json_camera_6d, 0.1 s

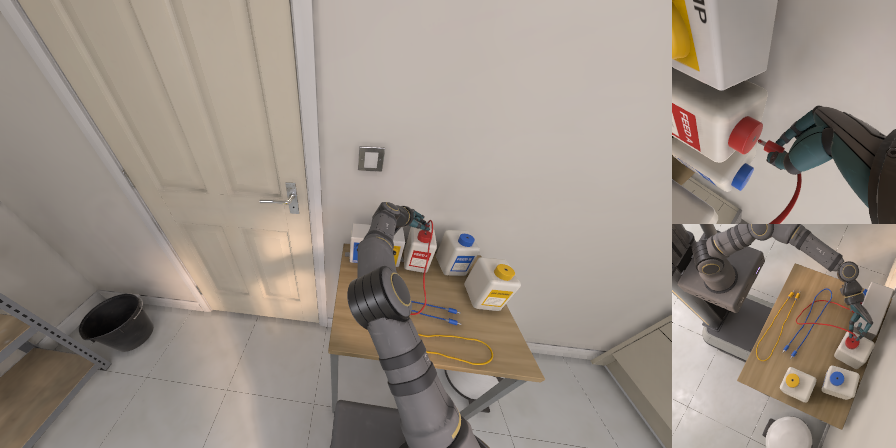R 314 6 778, 87 45 21, 12 -60 79, 4, tips 14 27 104, 14 49 105, 6 37 53. Base. Camera 699, 0 -78 -62
{"arm": {"position": [0.314, 0.006, 0.778], "rotation": [-0.484, 0.664, 0.570, 0.118, -0.596, 0.794], "gripper": 0.004, "thumb": [0.014, 0.027, 0.104], "index": [0.014, 0.049, 0.105], "middle": [0.006, 0.037, 0.053]}, "base": [0.000, 0.000, 0.000]}

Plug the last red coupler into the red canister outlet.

{"arm": {"position": [0.313, 0.011, 0.781], "rotation": [-0.487, 0.671, 0.559, 0.119, -0.583, 0.804], "gripper": 0.001, "thumb": [0.015, 0.037, 0.101], "index": [0.015, 0.039, 0.102], "middle": [0.006, 0.037, 0.053]}, "base": [0.000, 0.000, 0.000]}
